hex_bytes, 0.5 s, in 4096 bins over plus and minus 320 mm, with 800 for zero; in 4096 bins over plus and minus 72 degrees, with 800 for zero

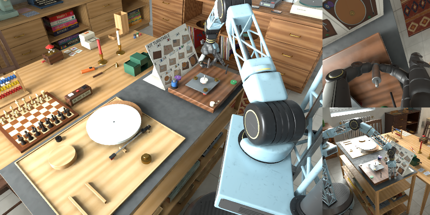R 314 833 1345, 5 100 2, 92 -5 39, 17, tips 0 -22 158, 30 102 174, 0 18 159, -30 106 172. Base. Camera 1709, -1 67 74, 100 1 0

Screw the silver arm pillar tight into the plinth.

800800800800800800DEB8007A882E8007DB81E80088B84A8007F0811800800800
